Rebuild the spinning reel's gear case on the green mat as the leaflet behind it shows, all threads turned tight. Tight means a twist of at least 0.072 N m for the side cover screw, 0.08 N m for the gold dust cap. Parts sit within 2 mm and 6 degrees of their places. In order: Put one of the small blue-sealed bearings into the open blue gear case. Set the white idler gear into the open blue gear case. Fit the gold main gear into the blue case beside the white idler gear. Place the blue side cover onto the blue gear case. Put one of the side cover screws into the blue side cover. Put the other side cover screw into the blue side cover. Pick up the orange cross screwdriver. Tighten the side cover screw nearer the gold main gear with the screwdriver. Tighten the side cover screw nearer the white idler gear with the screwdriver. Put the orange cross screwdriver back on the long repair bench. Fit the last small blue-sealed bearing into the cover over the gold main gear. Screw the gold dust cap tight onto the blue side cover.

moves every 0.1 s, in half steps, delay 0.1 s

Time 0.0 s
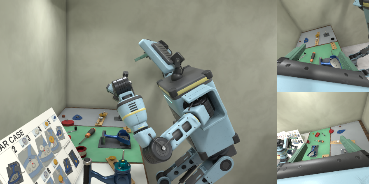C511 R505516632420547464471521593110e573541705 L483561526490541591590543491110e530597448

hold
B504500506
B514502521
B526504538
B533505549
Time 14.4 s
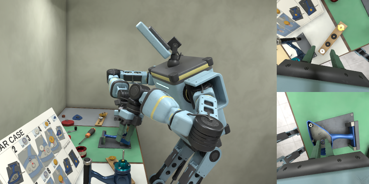C511 R492619539502598482400500492015e465548621 L493594460472596490562525574050e563562415

R498538502500508500500
R500534502500514500500
R500518500500520500500
R500508500500520500500
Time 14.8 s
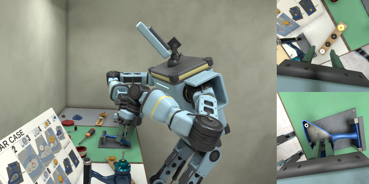C511 R491624540500598482400500500015e466552620 L493594460472596490562525574050e563562415

R500508500500516500500
L500500500
hold
hold
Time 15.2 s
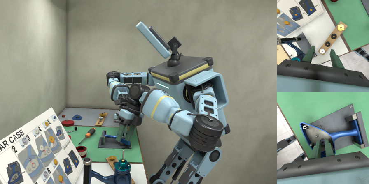C511 R491625540498598482400500509015e466553620 L494594460472596490562525574050e563562415

R500500500
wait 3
R500500500500500500510
R500500500500500500507
hold
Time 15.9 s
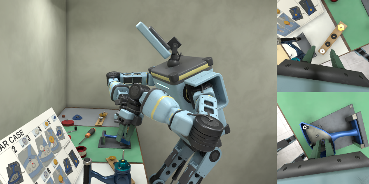C511 R491625540498598482400500509023e466553620 L494594460472596490562525574050e564562415

hold
R500492500
R498470500
R490450514501502504507
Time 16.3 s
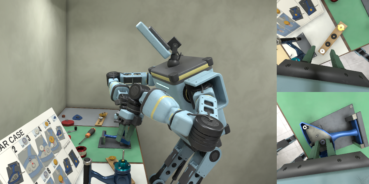C511 R491624540498598482400500509022e466553620 L493594460472596490562525574050e564562415

R474442547502502512500
R455446577503504518506
R444458595502504522500e521458598
R441470604503502520503e531466608
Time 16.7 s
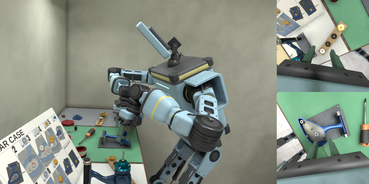C511 R486612549490598483401492511035e467544631 L494594460472596490562525574050e564562415

R440480608507504517500e540478611
R440488610508504513500e549488607
R440490610508504509500e559494603
R442498610509504506500e563504594
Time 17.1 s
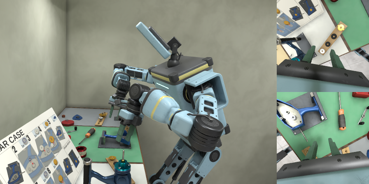C511 R473607572477596487403479513038e476539655 L493594460472596490562525574050e564562415

R442502610511502502500e563506582
R444508609510502498500e564508572
R448512609509504492500e559514559
R448514609508504486500e553506549
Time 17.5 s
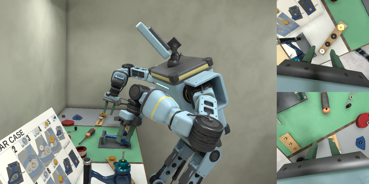C511 R460608596476597493404477514038e490541674 L494595460473596491563525574050e563562415

R454530606506502479500
R456532595506500475500
R465532579504500475500
R476534559503500481500
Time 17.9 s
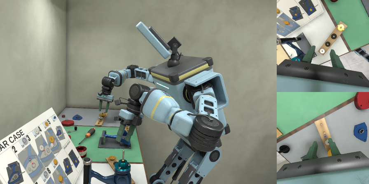C511 R449613619490600498402491515038e499543682 L494594460472596490562525574050e564562415

R487534531502500489500
R495530509
R498516500
hold
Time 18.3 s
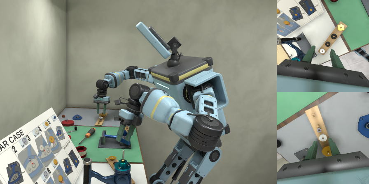C511 R446620627500600500401500515038e498545681 L493594460472596490562525574050e564562415

R500500500
hold
hold
R500518498
R500536498
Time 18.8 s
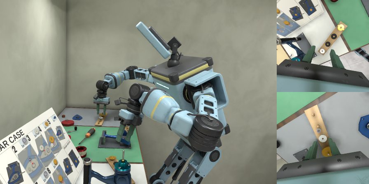C511 R446621627500600500401500515038e498545681 L493594460472596490562525574050e564562415

R500534498
R498522500
R500510500
hold
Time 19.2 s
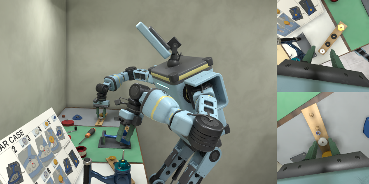C511 R446627627500600500401500515038e496546680 L493594460472596490562525574050e563562415

hold
R500500500500500500463
hold
hold
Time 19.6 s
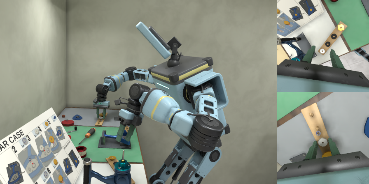C511 R446628627500600500401500515037e496547680 L493594460472596490562525574050e564562415

hold
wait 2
R500488500
R500472498
R503458491500496502500e502484502
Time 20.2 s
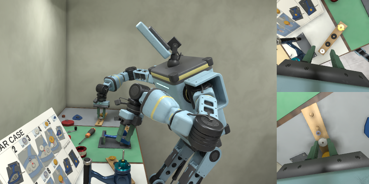C511 R446628627500600500401500515029e496546680 L493594460472596490562525574050e564562415

R509450482501486506500
R520450454503466516500
R533456425506446523500
R539462410507436525500
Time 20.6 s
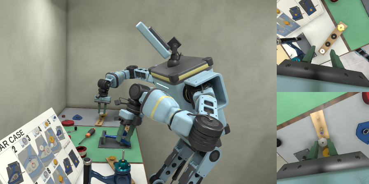C511 R448617622493600500400493501029e498543681 L493594460472596490562525574050e563562415

R542464403504432524500e473484476
R543472401505430519500e461480464
R547480400507430515500e454484455
R549488398506430511500e447486442
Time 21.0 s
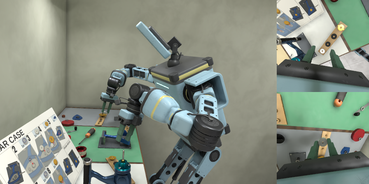C511 R457609601476597497415477452029e491540676 L494594460472596490562526574050e564562415

R551492398505430507500e445482433
R553498397509428505500e441484421
R553500397509428503500e443484409
R555504397510428500500e447486398
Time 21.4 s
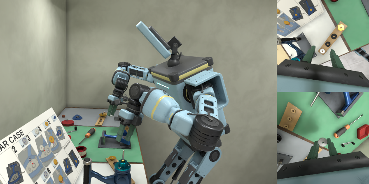C511 R469607579473596488455477414029e479536660 L493594460472596490562526574050e564562415

R555504399512428498500e454488390
R556508401513430496500e462490387
R556516405515430491500e472496377
R555518409518434489500
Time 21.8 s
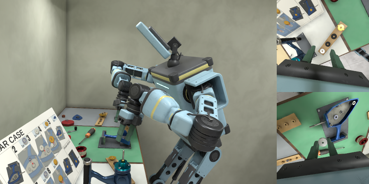C511 R481608556482597486508487401029e469534635 L494594460473596490562525574050e563562415

R554522413520436486500
R546522427518442487500
R537524443516454489500
R520530466509474494500
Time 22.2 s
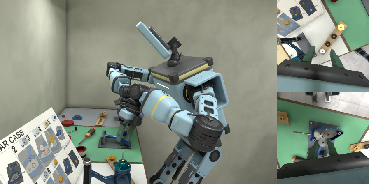C511 R492613538497600496553498415029e466536609 L493594460473596490562525574050e563562415

R508534486502490500500
R500522498500496500500
hold
hold
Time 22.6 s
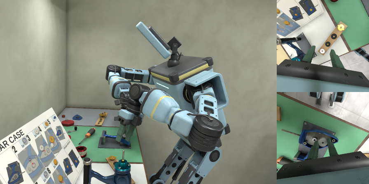C511 R495619533500600500563500423029e467540601 L493594460472596490562525574050e563562415

hold
hold
R496514503500504500500
R492524503500508500500
R494522501500510500500
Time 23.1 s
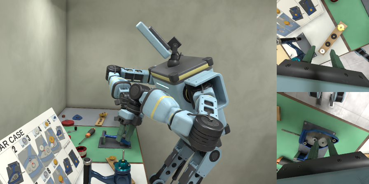C511 R495620534500600500562500422029e466541601 L494594460472596490562525574050e564562415

R498514500500510500500
R500514502500510500500e501500496
R498510502500510500500e501498496
R498504502e501500496
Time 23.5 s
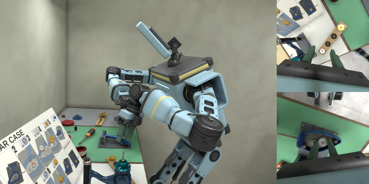C511 R494624534500600500556500417029e466542601 L494594460472596490562525574050e564562415

Re500504500
hold
hold
R498504502
hold
R500500500
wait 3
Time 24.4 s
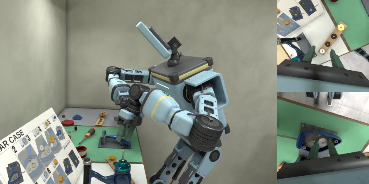C511 R494624534500600500554500416029e466542601 L493594460472596490562525574050e564562415

R500500500500500500510
R500500500500500500505
R500498500
R498478502
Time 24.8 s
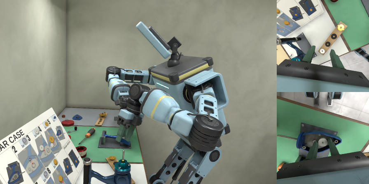C511 R494624534500600500554500416034e467542601 L493594460472596490562525574050e564562415

R497452507498504500497
R488446524494526503500
R476454547489552506496
R468468562483568507500
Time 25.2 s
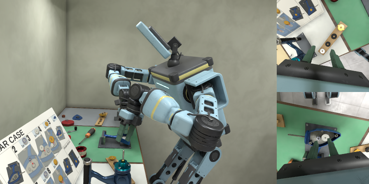C511 R492615537498600497542498409027e466538606 L494594460472596490562525574050e564562415

R467478567481572507497e504482601
R467484567483572505500
R467486567485574505500
R466490569484574503500
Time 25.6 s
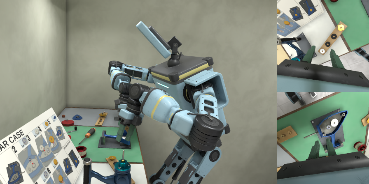C511 R486610550489599487496486401024e467534627 L493594460472596490562525574050e564562415

R466490569486572502497
R466492571486574500500e529506582
R466494571486574500500
R466496573487574498500
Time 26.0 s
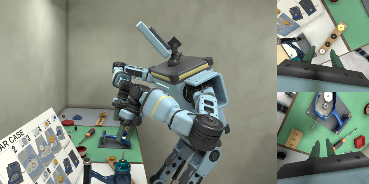C511 R478608567478596484439474425021e472536647 L493594460472596490562525574050e564562415

R467496575487574496500
R469498575487574496500
R469500575487574496500e546510565
R469500575487572496500e549506560
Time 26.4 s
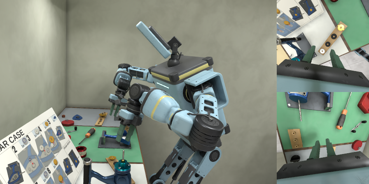C511 R471607584472595488408470473021e481540664 L493594460472596490562525574050e564562415

R469500575487574496500e551512558
R469502575487574496500e550514552
R471504574487572496500e549510546
R471502574485574497500e550508542
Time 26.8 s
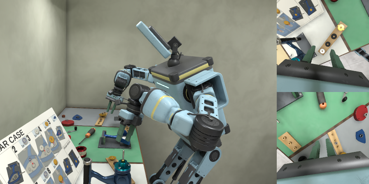C511 R464607600471595494408473530021e493542677 L494594460473596490562525574050e564562415

R469502575486574499500
R471508576486574499500
R471508574486572500500
R471510574484572501500
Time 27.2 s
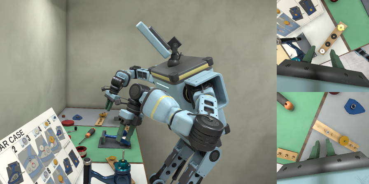C511 R457608617470595500440481577021e504544685 L493594460472596490562525574050e564562415

R470512572484572503500
R470514572485572505500
R470514572485572505500
R473516566486564502500
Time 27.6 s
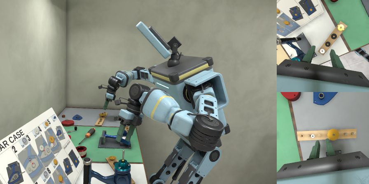C511 R450611633470595505490492599021e512546690 L493594460472596490562525574050e564562415

R478518557488554502500
R486524537492536503500
R493532516496518503500
R499524504
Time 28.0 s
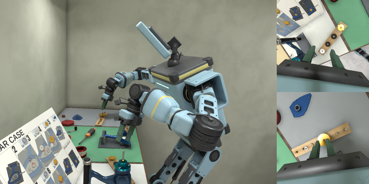C511 R446616643470595508525500597021e516547692 L494594460472596490562525574050e564562415

R500510500
hold
R500500500
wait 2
R500516500
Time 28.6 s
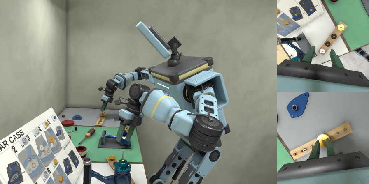C511 R446618643470595508526500597021e516547692 L493594460472596490562525574050e564562415

R500532498
R500532498
R500520500
R500510500
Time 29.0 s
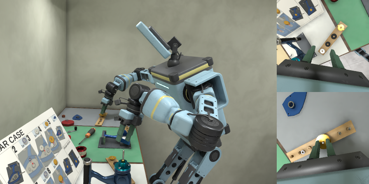C511 R446624643470595508526500597021e514548691 L493594460472596490562525574050e564562415

hold
hold
R500500500500500500479
hold
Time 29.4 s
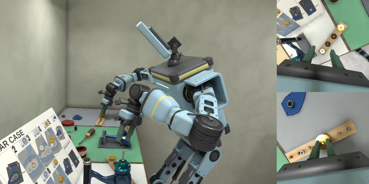C511 R446625643470595508526500597020e514548691 L493594460472596490562525574050e564562415

hold
hold
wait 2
R500482500
R502464498
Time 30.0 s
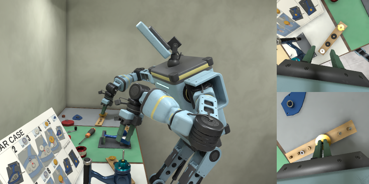C511 R446625643470595508526500597007e514548691 L493594460472596490562525574050e564562415

R505452491500496500500
R510450476500492498500
R524456439502480498500
R540466404502470498500
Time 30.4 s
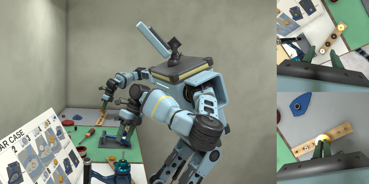C511 R447615640470595507523500597007e515547692 L494594460472596490562525574050e564562415

R548472384501464496500e447488475
R550478381501462496500e437480466
R550482379500460498500
R552490381499462496500
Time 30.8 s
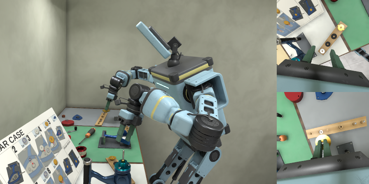C511 R457608617471596501497498600007e505544686 L494594460473596490562525574050e564562415

R552494379500462498500
R552498379498460498500e419488421
R551500377498460498500e418490407
R552500379498460498500e423492400
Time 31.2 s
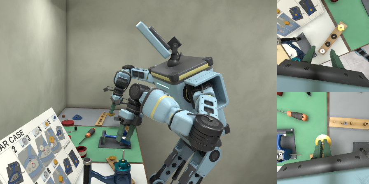C511 R468607591473596492468498595007e487542671 L493594460472596490562525574050e564562415

R552504379496462501500e432498390
R552504381496462501500e443504382
R554506381496460501500e452502379
R551512385496462503500e464508378
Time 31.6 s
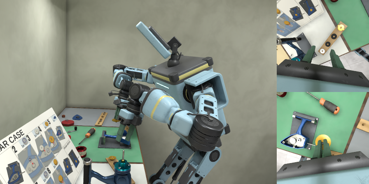C511 R480607564477596484441499581007e471541646 L493594460472596490562526574050e564562415

R545512397496468503500e476512390
R536516416496472501500e487512415
R522526453498484500500e495518448
R507532482498494500500
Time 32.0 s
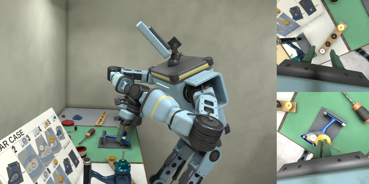C511 R490611542481595476422500563007e466543622 L494594460473596490562525574050e564562415

R501522496
hold
hold
hold
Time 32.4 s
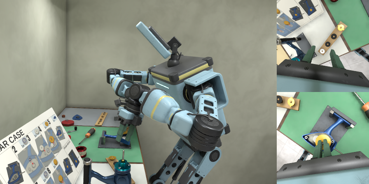C511 R491615539481595475421500561007e465547620 L493594460472596490562525574050e564562415

hold
R498514500502506500500
R500526500502512500500
R500524500500516500500
R500514500500520502500
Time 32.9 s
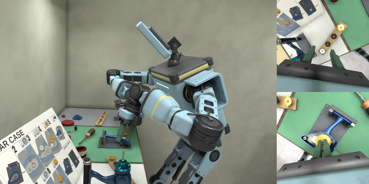C511 R491618539480595477423500564007e465549618 L493594460472596490562525574050e564562415

R500512502500518502500
R500516502500516500500
R500520502502512498500
R500526502502506498500
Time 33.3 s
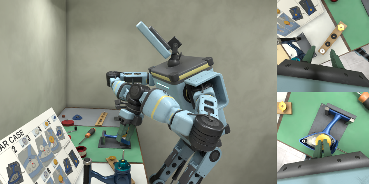C511 R491620539476595478433500574007e466552616 L494594460472596490562526574050e564562415

R500528502
R500530502
R500532502
hold
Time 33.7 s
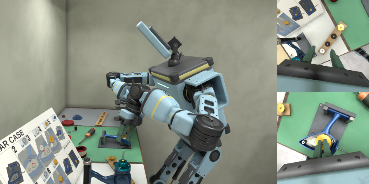C511 R491621539475594479435500576007e466553616 L494594461472596490562526574050e564562415

hold
R500512502
R500496502503500495514e500488498
R500492502
